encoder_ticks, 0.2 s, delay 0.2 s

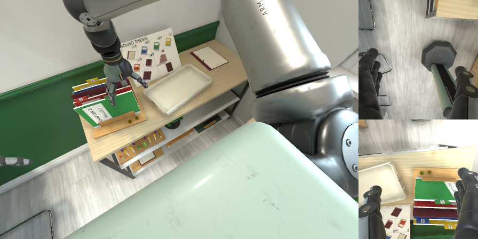R joints 119 13 -118 90 -69 28 75, 556 -63 1133, 0 0 -100, 0 100 0, 126, tips 0 -75 145, 23 74 147, 0 74 147, -23 74 147. L joints 151 -12 144 125 31 33 -101, 427 361 1159, 0 0 -100, 0 -100 0, 126, tips 0 76 145, 23 -74 147, 0 -74 147, -23 -74 147. Torso joints 841. Base. Head -32 58. Camera 112 -36 1552, 45 -28 -85, -52 -85 0
3400,2199,709,3075,1259,2365,2904,126,0,-75,145,23,74,147,0,74,147,-23,74,147,3770,1914,3685,3473,2396,2418,894,126,0,76,145,23,-74,147,0,-74,147,-23,-74,147,841,0,0,2048,1689,2711

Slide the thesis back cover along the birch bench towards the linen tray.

3401,2199,709,3075,1259,2365,2904,126,0,-75,145,23,74,147,0,74,147,-23,74,147,3770,1914,3685,3473,2396,2418,894,126,0,76,145,23,-74,147,0,-74,147,-23,-74,147,841,25,-116,2181,1690,2711
